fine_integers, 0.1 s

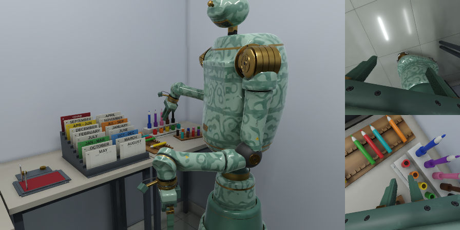R 244 -556 935, 39 -24 -89, 7 -95 29, 26. L 355 247 775, 0 0 -100, 0 -100 0, 110. Base. Camera 474 1032 1321, -17 -96 -23, -98 18 -1
24429,-55572,93452,28015,1898,5577,2556,35459,24720,77466,-31410,0,6,11000,0,0,0

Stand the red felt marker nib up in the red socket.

28462,-53144,92873,28374,3209,3632,2556,35485,24715,77458,-31417,-2,4,11000,-4,3,1
